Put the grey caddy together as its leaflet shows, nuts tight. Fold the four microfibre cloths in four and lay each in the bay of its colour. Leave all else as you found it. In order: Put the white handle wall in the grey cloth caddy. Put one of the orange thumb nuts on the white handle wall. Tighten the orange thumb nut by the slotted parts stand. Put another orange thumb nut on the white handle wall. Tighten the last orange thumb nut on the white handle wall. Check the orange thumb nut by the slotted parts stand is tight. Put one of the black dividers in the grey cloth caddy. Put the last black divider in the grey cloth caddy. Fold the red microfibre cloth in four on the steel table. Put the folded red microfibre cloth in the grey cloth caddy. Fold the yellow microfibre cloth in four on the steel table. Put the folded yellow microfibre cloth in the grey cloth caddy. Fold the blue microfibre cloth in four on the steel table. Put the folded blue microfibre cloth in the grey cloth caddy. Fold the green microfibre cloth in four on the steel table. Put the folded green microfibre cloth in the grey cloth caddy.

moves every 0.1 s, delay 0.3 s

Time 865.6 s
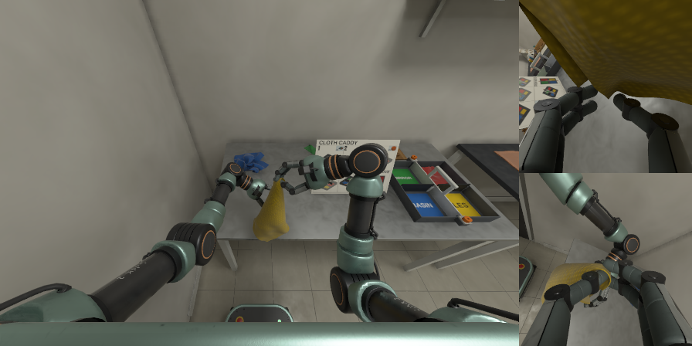C549 R515602330426562525482446582000t500496643i512505645m488504644e558627264 L519661347582551475444562445020t500519646i512482646m488482647e457610286 E500549

hold
hold
hold
L499497498
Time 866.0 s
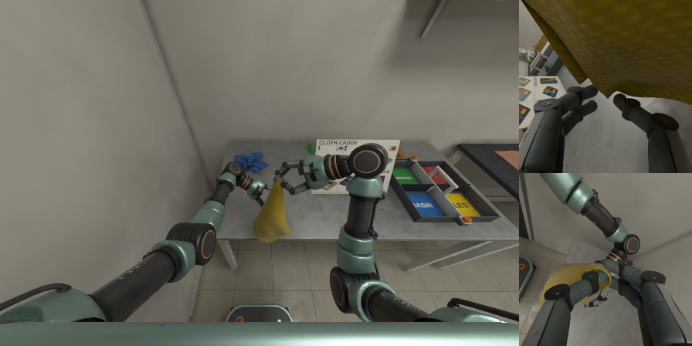C549 R515602330426562525482446582000t500496643i512505645m488504644e558627264 L519661347582552475444562445020t500519646i512482646m488482647e457610286 E500549

L499496497t500499500m500501500
L499495497t500496499i500503499m500504499
L500495497t500497500i500503500m500503500
L499496496t500495498i500504499m500504499
L499497495t500498500i500502500m500502500
L499498495t500497499m500502499
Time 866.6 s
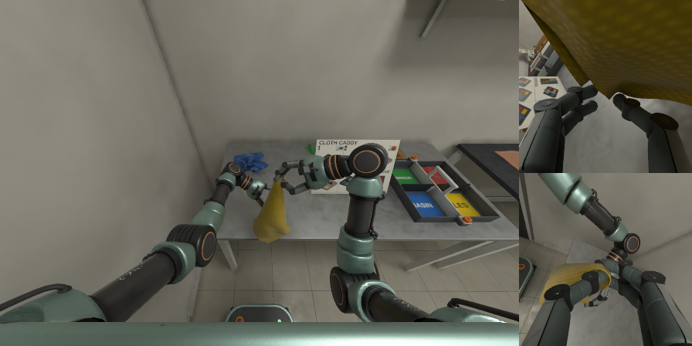C549 R515602330426562525482446582000t500496643i512505645m488504644e558627264 L519660347582552475444563446016t500517645i512483646m488484646e458611284 E500549

L499498495t500492497i500505498m500506498
L499499495t500487494i500510496m500511496
L499498495t500488494i500510496
Lt500492497m500508498
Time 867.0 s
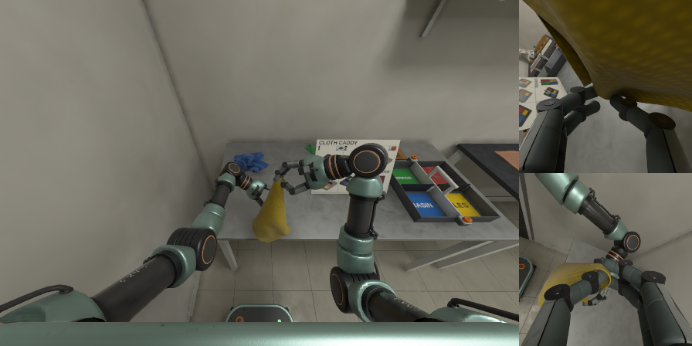C549 R515602330426562525482446582000t500496643i512505645m488504644e558627264 L519659346582552475444563445010t500513644i512486646m488486646e458613283 E500549

Li500506499
Li500505499
L500499499t500497499m500503499
Lt500498501i500503500m500501500
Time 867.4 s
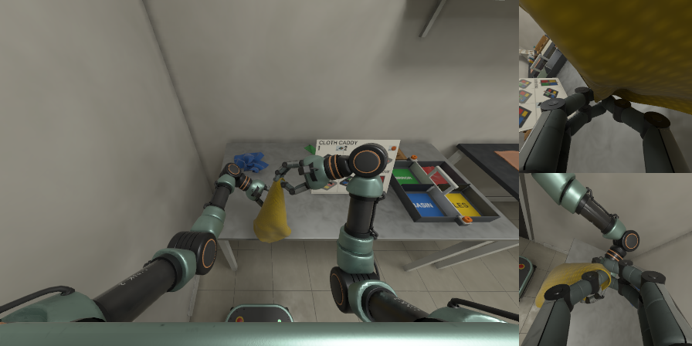C549 R515602330426562525482446582000t500496643i512505645m488504644e558627264 L518659344582552475444562445000t500504640i512492643m488495643e458614281 E500549

Lt500493497i500507497m500506497
Lt500488494i500511495m500509496
Lt500487493i500512495m500511495
hold
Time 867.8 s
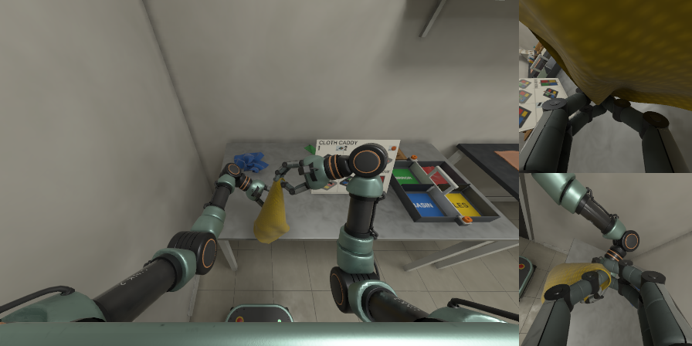C549 R515602330426562525482446582000t500496643i512505645m488504644e558627264 L519659344582551475444562445000t500504642i512493645m488495644e458614281 E500549

Lm500509496
Li500511495m500509496
hold
Li500511495
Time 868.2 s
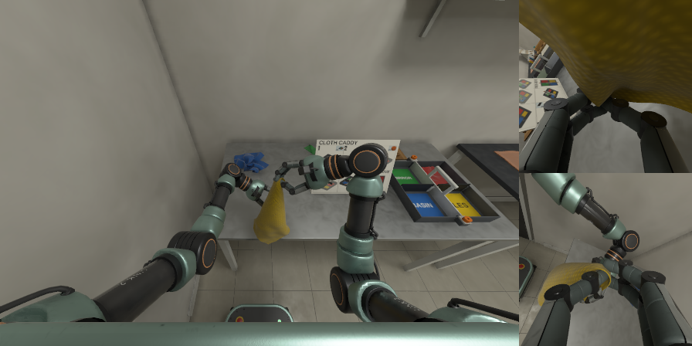C549 R515602330426562525482446582000t500496643i512505645m488504644e558627264 L519659344582552475444562445000t500502641i512494644m488497643e458614281 E500549

L495497498498498501500
L490495498495494502500
L484492497493490502500
L482490497491488502500
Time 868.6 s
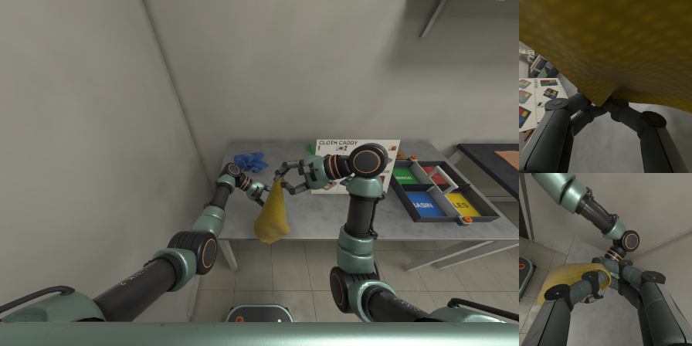C549 R515602330426562525482446582000t500496643i512505645m488504644e558627264 L519659344582552475444562445000t500502641i512495644m488497644e458614281 E500549

L480490496490487502500t500488494
L480490497489487502500
L480490497489486502500m500510495
L480490498489486502500i500511495
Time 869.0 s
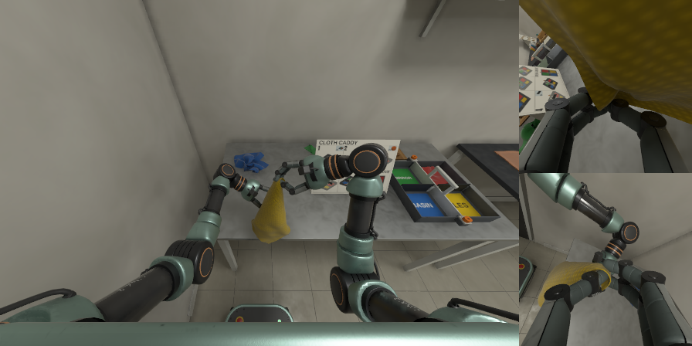C549 R515602330426562525482446582000t500496643i512505645m488504644e558627264 L512656344583552481451554431000t500502641i512495644m488497644e455619275 E500549

L483492498491489502500t500488493
L486493498493491502500
L492495498496495501500m500511495
hold
